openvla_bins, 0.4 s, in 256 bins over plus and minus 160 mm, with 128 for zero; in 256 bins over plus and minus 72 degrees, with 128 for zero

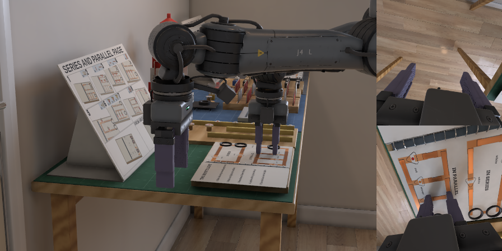R 200 59 1496, 0 97 25, -98 -5 20, 30. L -26 74 986, 0 97 25, 20 -25 95, 94. Base. Camera 466, 0 -97 -25

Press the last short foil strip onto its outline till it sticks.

137 127 125 127 128 127 81 128 128 128 128 128 128 255 128 128 128
